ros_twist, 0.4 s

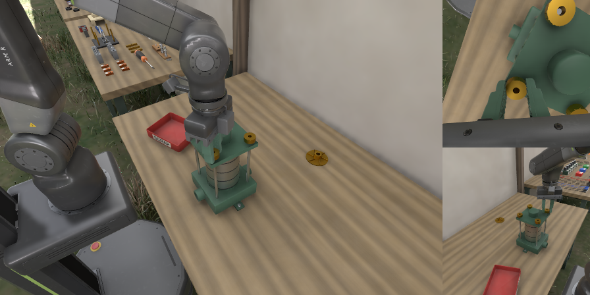R 373 -227 218, 0 0 -100, 84 54 0, 25. Camera 206 -574 604, 34 63 -70, 86 -51 -4

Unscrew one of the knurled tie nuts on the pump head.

twist: {linear: {x: 0.000, y: 0.000, z: 0.000}, angular: {x: 0.00, y: 0.00, z: 0.60}}
gripper: {position: 0.037}
